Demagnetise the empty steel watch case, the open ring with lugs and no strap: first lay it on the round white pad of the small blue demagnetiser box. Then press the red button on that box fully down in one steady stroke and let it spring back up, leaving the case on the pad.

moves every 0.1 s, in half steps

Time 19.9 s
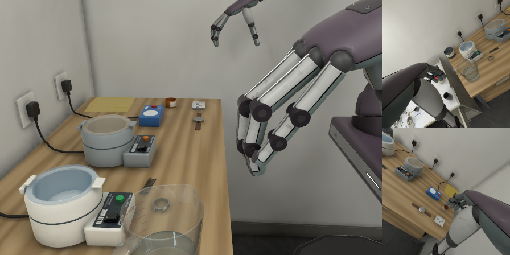C525 R535548510500600500400500507114t515476637i521609641m504609641r487610636l472611618e653479511 L527539309500600500600500493114t515524637i521391641m504391641r487390636l472389618e642503321

R502498501 L502498501
Rm500498500
Ri498500500m500476498r500488501l500497502
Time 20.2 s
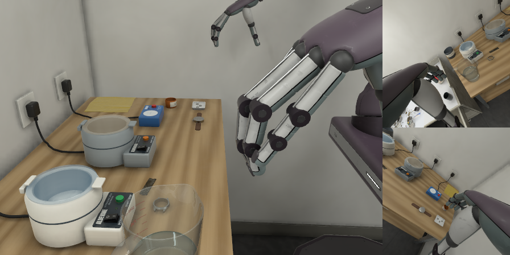C525 R535547510500600500400500507114t515476637i521609641m504609641r487610636l472611618e653479511 L527539309500600500600500493114t515524637i521391641m504391641r487390636l472389618e642503321

Ri496500500m501444479r501451491l498472508
Ri495500500m502435453r502430464l501433494
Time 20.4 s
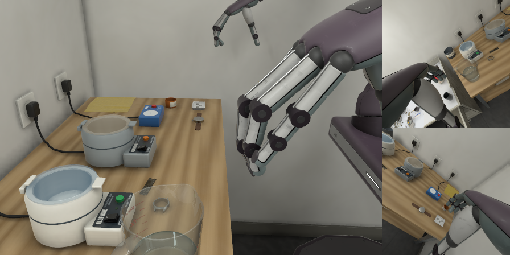C525 R535547510500600500400500507103t515476637i519609641m504578635r488588636l471601623e653479511 L527539309500600500600500493114t515524637i521391641m504391641r487390636l472389618e642503321

Ri496500500m502458448r503443438l505426459
Rm502484465r502474453l506459441
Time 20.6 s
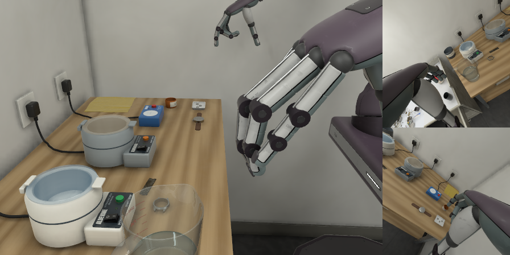C525 R535547510500600500400500507084t515475637i516609641m506538595r490536597l473540608e653479511 L527539309500600500600500493114t515524637i521391641m504391641r487390636l472389618e642503321

Rl504490458
Rm500499495r501500492l502501484
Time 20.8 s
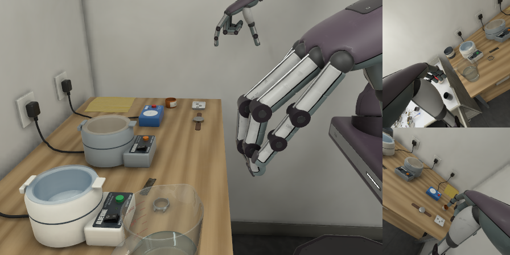C525 R535547510500600500400500507082t515475637i515609641m507535582r491531576l477531569e653479511 L527539309500600500600500493114t515524637i521391641m504391641r487390636l472389618e642503321

Rt500501500i500499500r500501494l501501494
R495506487499502502500t500511502i500488500
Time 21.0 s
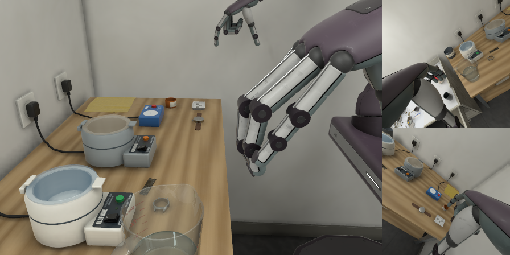C525 R535547510500600500400500507082t515475637i515609641m506535580r491532572l478531565e653479511 L527539309500600500600500493114t515524637i521391641m504391641r487390636l472389618e642503321

R484514462497504501500t500514502i500488500
R472524432496508500500t500515502i500488500l500500499
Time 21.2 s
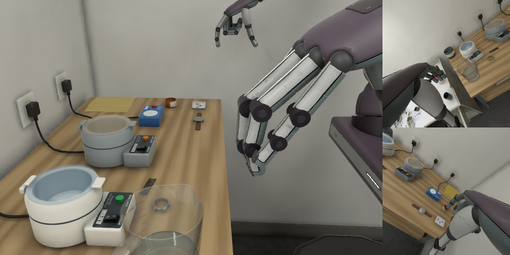C525 R534548508500600500400500508069t515484639i515599641m506535580r491532571l478532563e652479511 L527539309500600500600500493114t515524637i521391641m504391641r487390636l472389618e642503321

R461532407495510502500i500488500
R454540391495512502500i500488499
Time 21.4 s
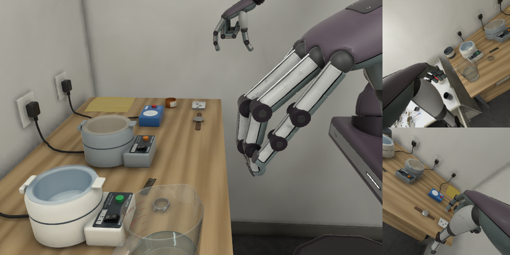C525 R531551501500600498401500510057t515492642i515592641m506535580r491532571l478532563e648479511 L527539309500600500600500493114t515524637i521391641m504391641r487390636l472389618e642503321

R451542381494512504500i500488493
R449544375492512503500t500504497i500488485
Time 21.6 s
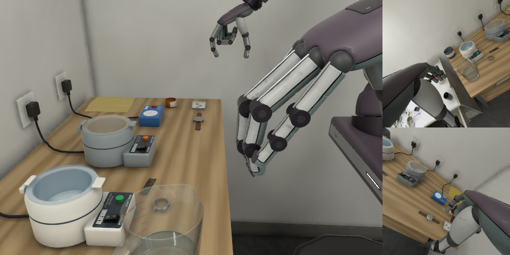C525 R527554492499600497401500514051t515494640i515583638m506535580r491532571l478532563e642479511 L527539309500600500600500493114t515524637i521391641m504391641r487390636l472389618e642503321

R449544375492514503500t500508495i500490484
R449542375491514505500t500511489i500496493
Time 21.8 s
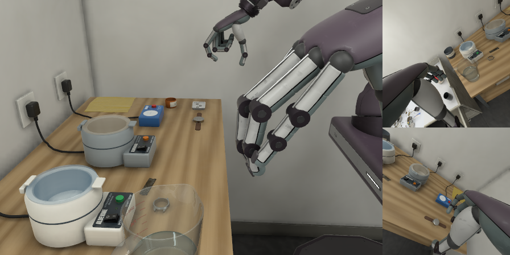C525 R523558481499600495402500517042t515499638i515575626m506535580r491532571l478532563e635480512 L527539309500600500600500493114t515524637i521391641m504391641r487390636l472389618e642503321

R449542377491514505500t500511485i500498497
R449542377491514505500t500510493i500496498r500500499
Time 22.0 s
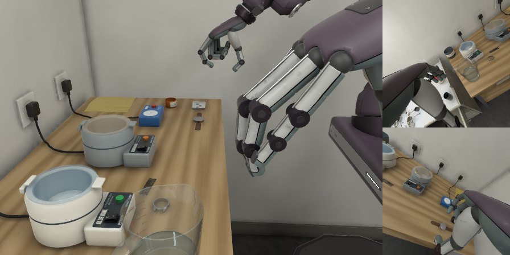C525 R518561471498600493402499521033t516506629i515574624m506535580r491532571l478532563e627481511 L527539309500600500600500493114t515524637i521391641m504391641r487390636l472389618e642503321

R449544377492514503500t500509504i501489495m500500497r500500497l500500498
R449542377494514504500t500500499i500501500m501500500r501500500l501500500
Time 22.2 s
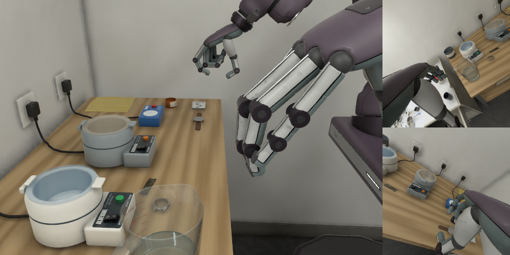C525 R514565461497600491403499525025t516512629i515569621m506535579r491532569l478532562e618483509 L527539309500600500600500493114t515524637i521391641m504391641r487390636l472389618e642503321

R450542378494514504500t500502498i501499500m500500499r501500500l500500499
R450542378494514504500t499497494i499506502m500500502r500500501l500500501
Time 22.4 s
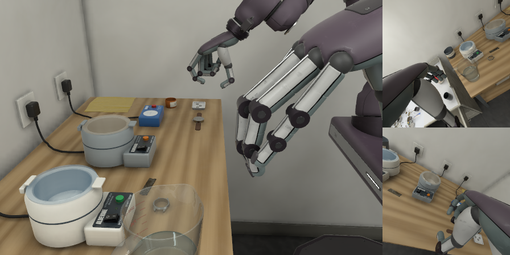C525 R510568451496599490404499529026t516512627i516570622m507535579r492532570l478532562e609485505 L527539309500600500600500493114t515524637i521391641m504391641r487390636l472389618e642503321

R450542378491514505500t499499495
R449544377491512505500m500500501
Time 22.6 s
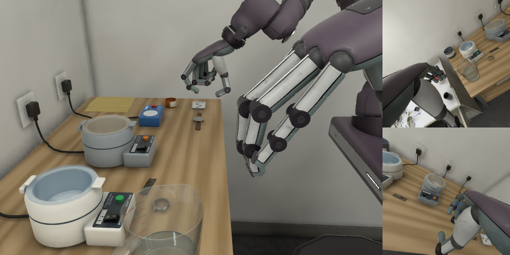C525 R506572441495599488406499533028t515511624i515572623m507535580r491532570l478532562e601489500 L527539309500600500600500493114t515524637i521391641m504391641r487390636l472389618e642503321

R449544377492512503500i500501500e406554426
R450544378494514504500e412560420
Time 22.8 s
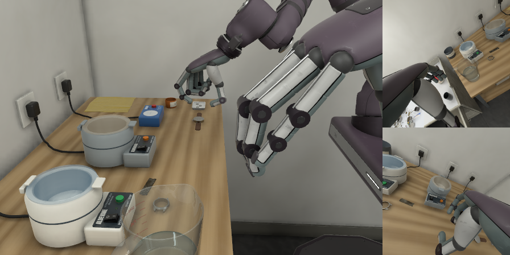C525 R501575431494599486407499536028t515511622i515573623m507535580r491532570l478532562e594492494 L527539309500600500600500493114t515524637i521391641m504391641r487390636l472389618e642503321

R450542378492514503500
R450542378494514504500
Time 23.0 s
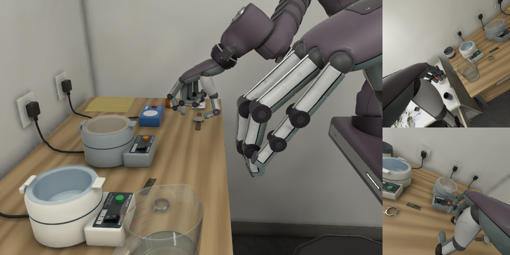C525 R497579420493599485408499540028t515511622i515573623m507535580r491532570l478532562e587498487 L527539309500600500600500493114t515524637i521391641m504391641r487390636l472389618e642503321

R450542378492514503500
R450548380494514504500
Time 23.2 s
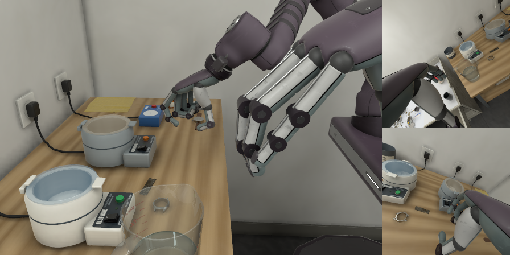C525 R493582410492598483410500543028t515511622i515573623m507535580r491532570l478532562e581503479 L527539309500600500600500493114t515524637i521391641m504391641r487390636l472389618e642503321

R452556385493514506500
R456566394493512506500
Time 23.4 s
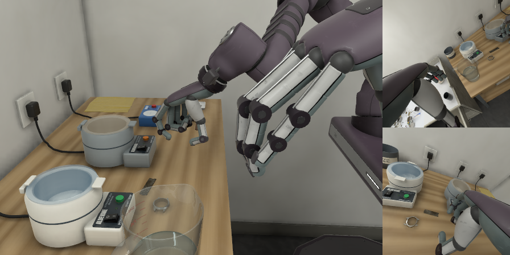C525 R489587400490598482412500547028t515511622i515573623m507535580r491532570l478532562e577510470 L527539309500600500600500493114t515524637i521391641m504391641r487390636l472389618e642503321

R460576409494510504500
R467576428
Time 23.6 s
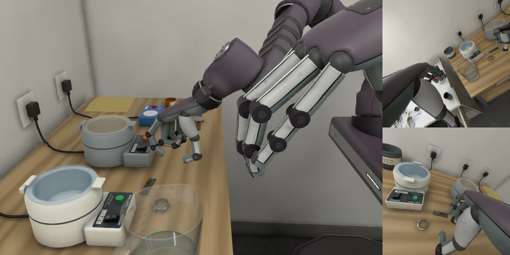C525 R485592392489597481413500549028t515511622i515573623m507535580r491532570l478532562e574517462 L527539309500600500600500493114t515524637i521391641m504391641r487390636l472389618e642503321

R476568447497504503500
R485546466
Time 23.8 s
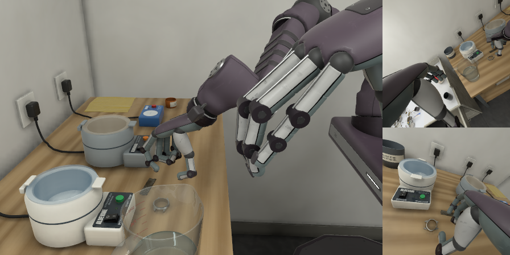C525 R483599387489597480414500551028t515511622i515573623m507535580r491532570l478532562e572523456 L527539309500600500600500493114t515524637i521391641m504391641r487390636l472389618e642503321

R492524483
hold
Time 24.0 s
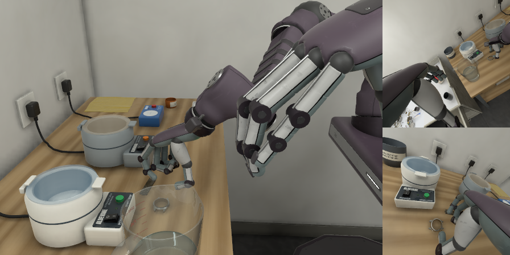C525 R482602385488597480414500551028t515511622i515573623m507535580r491532570l478532562e572526454 L527539309500600500600500493114t515524637i521391641m504391641r487390636l472389618e642503321

hold
hold
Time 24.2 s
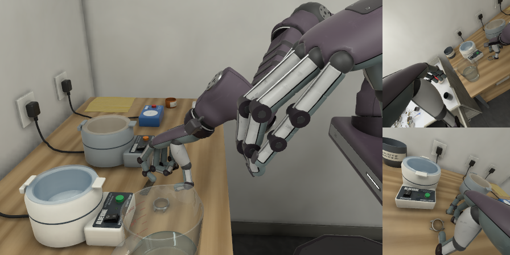C525 R481602384487597479414500551028t515511622i515573623m507535580r491532570l478532562e572526454 L527539309500600500600500493114t515524637i521391641m504391641r487390636l472389618e642503321

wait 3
R505496504
hold
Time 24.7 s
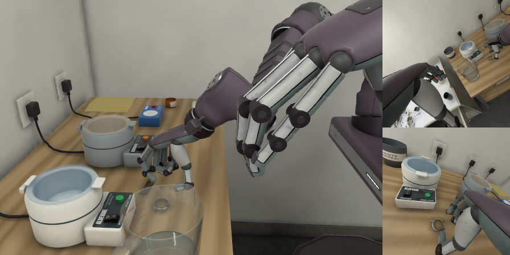C525 R482602384487597479414500551028t515511622i515573623m507535580r491532570l478532562e572526454 L527539309500600500600500493114t515524637i521391641m504391641r487390636l472389618e642503321

hold
hold
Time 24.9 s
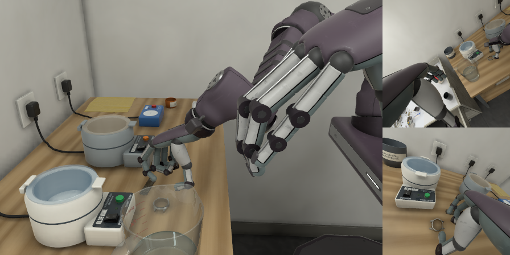C525 R482602385487597479414500551028t515511622i515573623m507535580r491532570l478532562e572525454 L527539309500600500600500493114t515524637i521391641m504391641r487390636l472389618e642503321

hold
R498510499e492516498
R495524497
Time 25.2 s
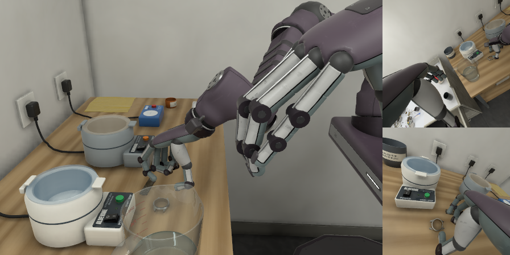C525 R482602385487597479414500551028t515511622i515573623m507535580r491532570l478532562e572526454 L527539309500600500600500493114t515524637i521391641m504391641r487390636l472389618e642503321

R493540497
R491544496
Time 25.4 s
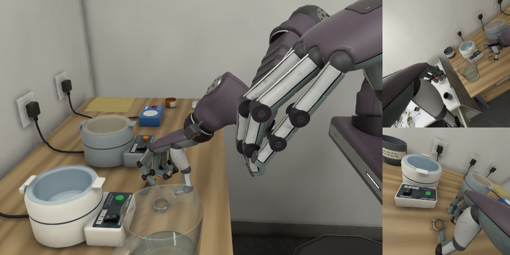C525 R481605384488597479414500551028t515511622i515573623m507535580r491532570l478532562e571528453 L527539309500600500600500493114t515524637i521391641m504391641r487390636l472389618e642503321

R494542495
R495536496
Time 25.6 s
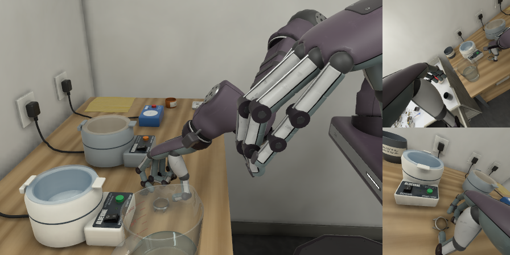C525 R480609384488597479414500551028t515511622i515573623m507535580r491532570l478532562e570531452 L527539309500600500600500493114t515524637i521391641m504391641r487390636l472389618e642503321

R495530496
R497524497
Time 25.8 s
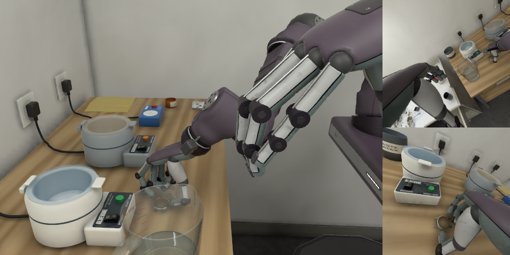C525 R480612383488597480414500551028t515511622i515573623m507535580r491532570l478532562e570532451 L527539309500600500600500493114t515524637i521391641m504391641r487390636l472389618e642503321

R499516497
hold
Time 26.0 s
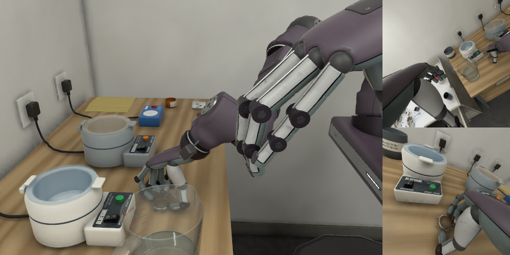C525 R479613383488597479414500551028t515511622i515573623m507535580r491532570l478532562e569534451 L527539309500600500600500493114t515524637i521391641m504391641r487390636l472389618e642503321

hold
hold
Rt500505500i500495500
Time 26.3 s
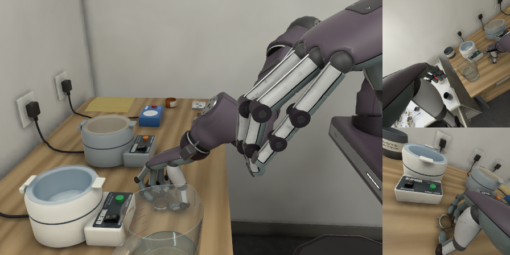C525 R479613383488597479414500551028t515511622i515573623m507535580r491532570l478532562e569534451 L527539309500600500600500493114t515524637i521391641m504391641r487390636l472389618e642503321

hold
Ri500495500
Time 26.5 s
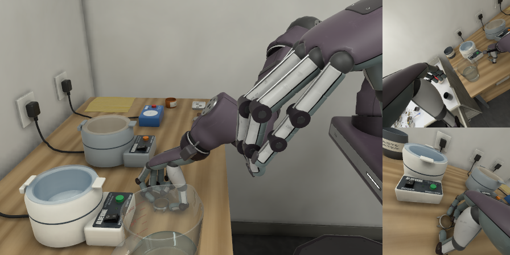C525 R479614382488597479414500551023t515514622i515568623m507535580r491532570l478532562e569534450 L527539309500600500600500493114t515524637i521391641m504391641r487390636l472389618e642503321

Rt501504500i501495500
Ri501495500
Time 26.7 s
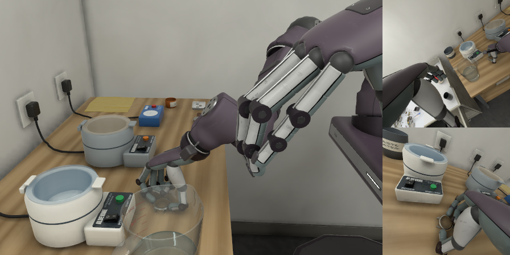C525 R479614382488597479414500551020t515515622i515566623m507535580r491532570l478532562e569534450 L527539309500600500600500493114t515524637i521391641m504391641r487390636l472389618e642503321

Rt500502500i500499500
Ri500499499m500500499
Rt499503499i500497498m500500496r500500496l500500497
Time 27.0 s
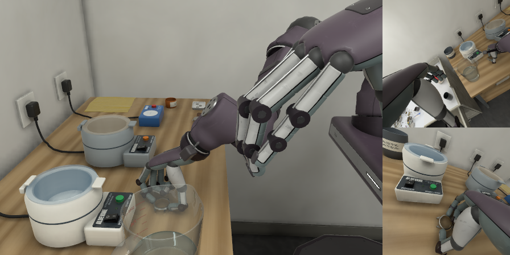C525 R479614382488597479414500551020t516516621i515566623m507535580r491532570l478532562e569534450 L527539309500600500600500493114t515524637i521391641m504391641r487390636l472389618e642503321

R502492505
R505478509t500503500i501495499m500500496r500500496l500500497
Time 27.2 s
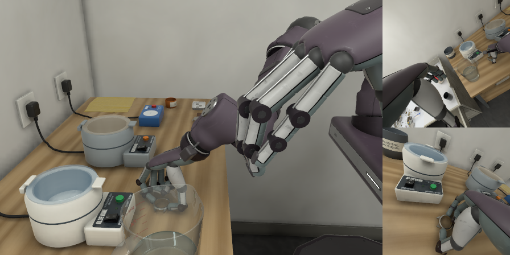C525 R479614382488597479414500551019t515517621i515566622m507535577r491532566l478532560e569534450 L527539309500600500600500493114t515524637i521391641m504391641r487390636l472389618e642503321

R507458510t500502500i501496499m500500496r500501496l500501497
R508440510t500501500i501497499m500500496l500501497
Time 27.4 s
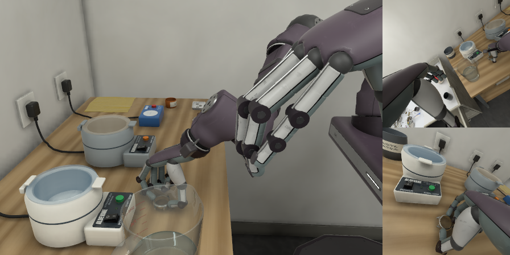C525 R479611383487597479414500551019t515517622i516565623m507535574r491533564l478532558e570532451 L527539309500600500600500493114t515524637i521391641m504391641r487390636l472389618e642503321

R509424509i500497499m500501497r500501498
R506406507500498500500l500501499e510464516
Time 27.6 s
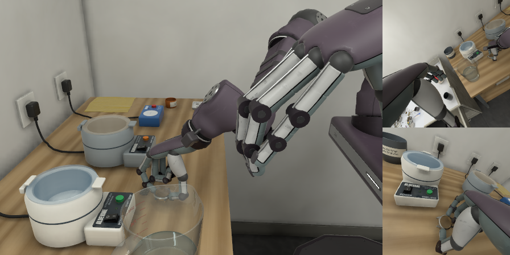C525 R480606384487597479414500551019t515517622i516566623m507536572r491533563l478533557e571529453 L527539309500600500600500493114t515524637i521391641m504391641r487390636l472389618e642503321

R504390506r500501500
R502382505500496500500
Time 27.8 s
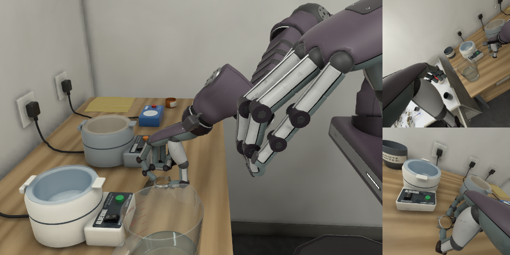C525 R480598384487597479414500550019t515517622i515566623m507536571r491534562l478533556e572526454 L527539309500600500600500493114t515524637i521391641m504391641r487390636l472389618e642503321

R501382518500496500500
R497390540500494500500
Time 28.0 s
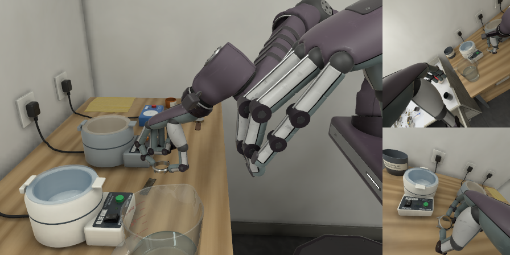C525 R480589385487597479413499549019t515517622i515566623m507536571r491534562l478534556e573522455 L527539309500600500600500493114t515524637i521391641m504391641r487390636l472389618e642503321

R493414574500494500500
R486446608500492500500
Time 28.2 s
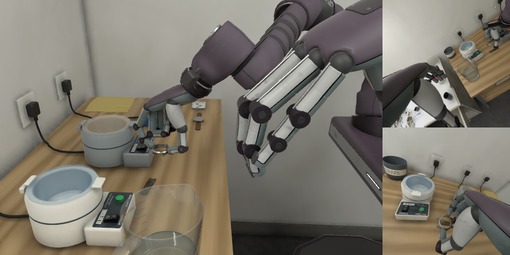C525 R480581389488597479412499548019t515517622i515566623m507536571r491534562l478534556e574518459 L527539309500600500600500493114t515524637i521391641m504391641r487390636l472389618e642503321

R482474630500492500500e503458603
R479490640501492498500e504466610
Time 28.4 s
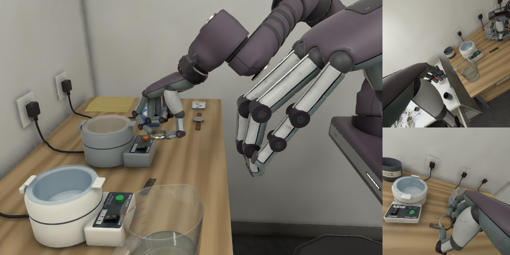C525 R478578399488597479411499546019t515517622i515566623m507536571r491534562l478534556e575513467 L527539309500600500600500493114t515524637i521391641m504391641r487390636l472389618e642503321

R480496645501492498500
R480498643498492499500
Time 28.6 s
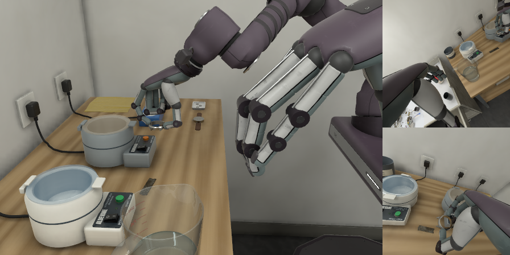C525 R476578410489597479410500544019t515517622i515566623m507536571r491534562l478534556e575511476 L527539309500600500600500493114t515524637i521391641m504391641r487390636l472389618e642503321

R481500646500492500500
R481500646500494500500
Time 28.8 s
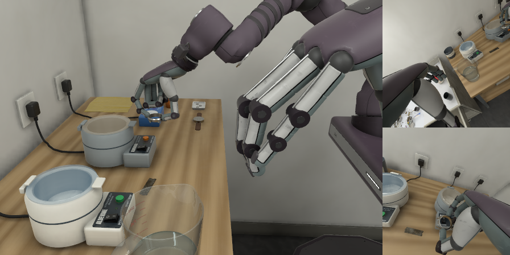C525 R474578421490597478409500542019t515517622i515566623m507536571r491534562l478534556e576509484 L527539309500600500600500493114t515524637i521391641m504391641r487390636l472389618e642503321

R480500645500494500500
R479500647500494500500e517494583
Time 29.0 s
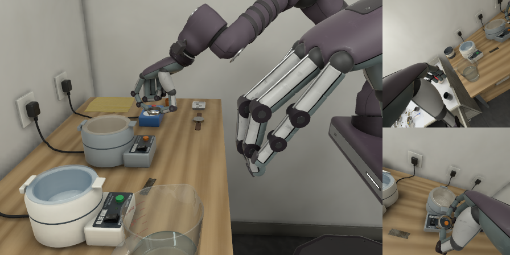C525 R472578433490597478409499540019t515517622i515566623m507536571r491534562l478534556e578507490 L527539309500600500600500493114t515524637i521391641m504391641r487390636l472389618e642503321

R479500647498492499500e517500583
R479500647500492500500e517502578
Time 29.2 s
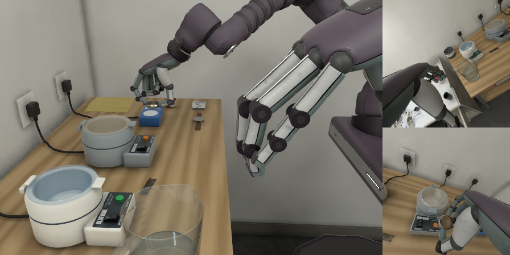C525 R470578445490597478408500539019t515517622i515566623m507536571r491534562l478534556e579507497 L527539309500600500600500493114t515524637i521391641m504391641r487390636l472389618e642503321

R481500646500492500500e518504572
R480498645500492500500e516508567
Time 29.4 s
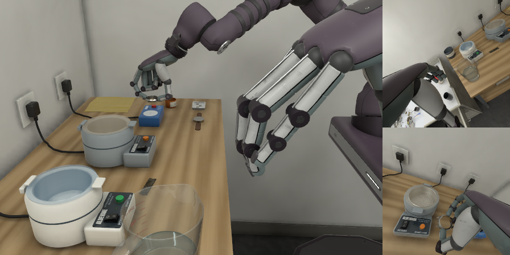C525 R468578456491597478407500536019t515517622i515566623m507536571r491534562l478534556e581507503 L527539309500600500600500493114t515524637i521391641m504391641r487390636l472389618e642503321

R480500645e515514564
R479498647500494500500
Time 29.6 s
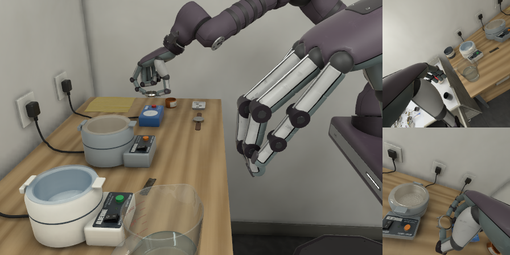C525 R466578468492597478406500535019t515517622i515566623m507536571r491534562l478534556e582508509 L527539309500600500600500493114t515524637i521391641m504391641r487390636l472389618e642503321

R480508638500494500500
R484524625499492502500
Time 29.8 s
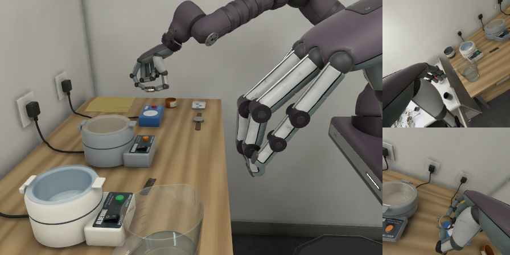C525 R464578479492597478406500533019t515517622i515566623m507536571r491534562l478534556e582509513 L527539309500600500600500493114t515524637i521391641m504391641r487390636l472389618e642503321

R487544600
R492558571499496502500
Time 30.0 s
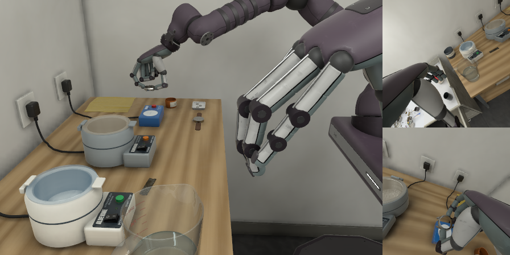C525 R463582488492597477405500531019t515517622i515566623m507536571r491534562l478534556e582511517 L527539309500600500600500493114t515524637i521391641m504391641r487390636l472389618e642503321

R494566546
R498570528500498500500
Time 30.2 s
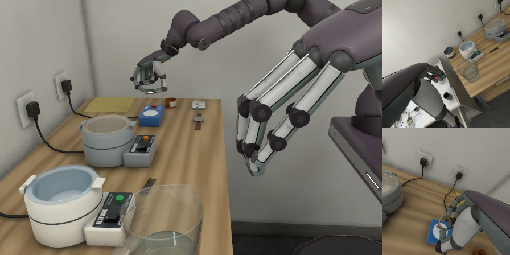C525 R462587492492597477405500530019t515517622i515566623m507536571r491534562l478534556e582513519 L527539309500600500600500493114t515524637i521391641m504391641r487390636l472389618e642503321

R501568518e485530513
R500562513500498500500
